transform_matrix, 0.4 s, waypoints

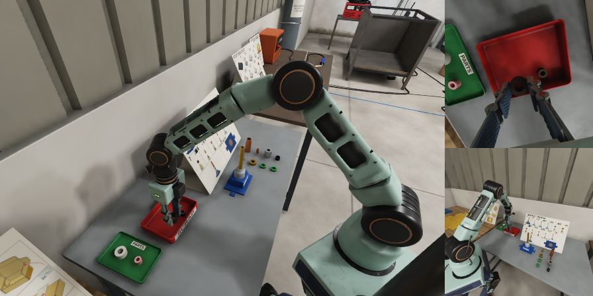R 414 396 69, 0 0 -100, 58 -81 0, 32. Base. Camera -54 491 721, 68 -40 -62, -49 -87 3
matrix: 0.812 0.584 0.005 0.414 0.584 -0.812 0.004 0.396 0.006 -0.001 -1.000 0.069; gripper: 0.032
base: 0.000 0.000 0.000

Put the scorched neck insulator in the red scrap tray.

matrix: 0.812 0.584 0.004 0.418 0.584 -0.812 0.005 0.394 0.006 -0.001 -1.000 0.035; gripper: 0.027
